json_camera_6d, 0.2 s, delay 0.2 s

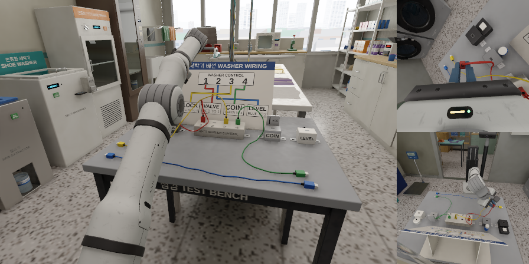R -139 -158 853, -58 76 30, 67 23 71, 12. Camera 373, -3 -92 -40
{"arm": {"position": [-0.139, -0.158, 0.853], "rotation": [-0.469, -0.612, 0.637, 0.668, 0.226, 0.709], "gripper": 0.012}}

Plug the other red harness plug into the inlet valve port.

{"arm": {"position": [-0.119, -0.149, 0.878], "rotation": [-0.653, -0.631, 0.418, 0.553, -0.020, 0.833], "gripper": 0.000}}
